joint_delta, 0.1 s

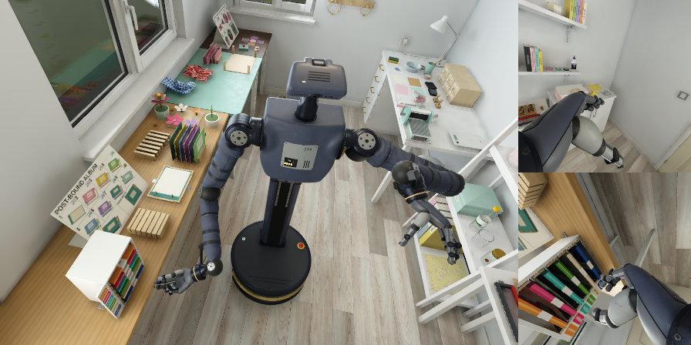R joints 9 22 -26 71 -47 -79 -80, 485 -478 115, 41 -87 29, 2 -30 -95, 40, tips 15 19 125, 23 74 125, 6 74 125, -10 40 66, -21 40 59. L joints 59 73 -29 141 37 -99 123, 493 330 596, 78 -23 -58, -41 -89 -20, 96, tips 15 12 123, 21 -106 124, 4 -106 125, -13 -107 122, -28 -104 102. Torso joints 815. Base. Camera 902 -132 1263, -68 -1 -74, -9 99 8

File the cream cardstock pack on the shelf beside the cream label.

R502480491545489450468501t500500500i500500500m500500500r500500500l499500499 B500500500
